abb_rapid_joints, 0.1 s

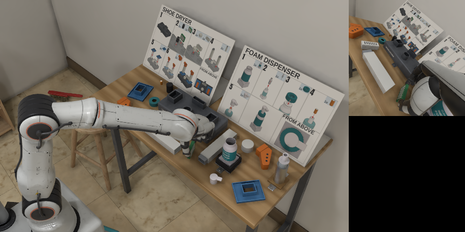R joints 30 8 109 27 54 -92, 581 -169 848, 0 -1 -100, 92 38 0, 31, tips 21 31 176, 22 102 178, 9 64 90, -14 60 80, -31 60 73. Torso joints 324. Base. Camera -96 -792 1966, 48 50 -72, 70 -72 -3
MoveAbsJ [30.3,7.7,109.2,26.5,54.2,-91.8], vmax, fine, tool0;
g_MoveTo 30.6;
Set_thumb [21.2,31.0,176.2];
Set_index [21.6,102.1,177.7];
Set_middle [8.8,63.6,89.5];
Set_ring [-14.5,60.0,79.9];
Set_little [-31.1,59.8,72.6];
Set_torso [324.5];
Set_base [0.0,0.0,0.0];

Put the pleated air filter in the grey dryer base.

MoveAbsJ [30.4,7.4,109.0,26.1,54.7,-91.6], vmax, fine, tool0;
g_MoveTo 15.6;
Set_thumb [23.0,53.5,171.3];
Set_index [23.6,80.5,172.9];
Set_middle [8.8,63.9,89.5];
Set_ring [-14.8,60.7,79.7];
Set_little [-30.3,59.2,73.1];
Set_base [-0.1,-0.1,0.0];
